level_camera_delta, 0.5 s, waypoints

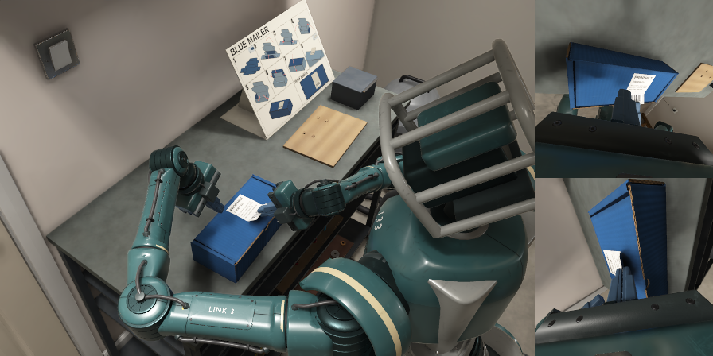R 2 882 774, -66 64 40, 55 77 -33, 0. L -106 843 750, 40 89 23, 40 -39 83, 0. Base. Camera 979, 1 70 71, 100 -1 0

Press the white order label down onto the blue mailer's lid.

R500500500500500500503 L526509533500500500501 B500500500
